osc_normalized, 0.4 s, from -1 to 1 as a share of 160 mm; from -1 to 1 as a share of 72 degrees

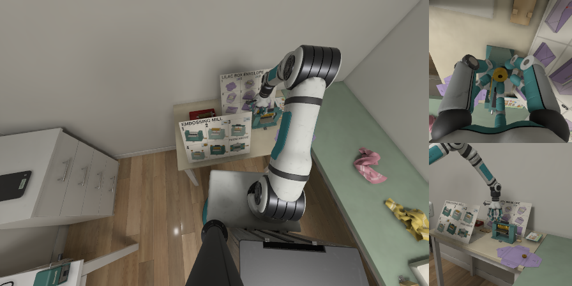R 640 -60 153, 0 0 -100, 86 -51 0, 40, tips 0 -28 147, 26 -9 147, 17 23 146, -16 23 146, -26 -9 147. Base. Camera 6 190 921, 44 3 -90, 6 -100 0

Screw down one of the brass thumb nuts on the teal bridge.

[0.001, -0.002, -0.004, 0.000, 0.007, 0.178, 0.67, 0.000, 0.045, 0.000, -0.037, 0.020, 0.005, -0.031, -0.038, 0.000, 0.019, -0.035, 0.000, 0.037, 0.013, 0.002, 0.000, 0.000, 0.000]
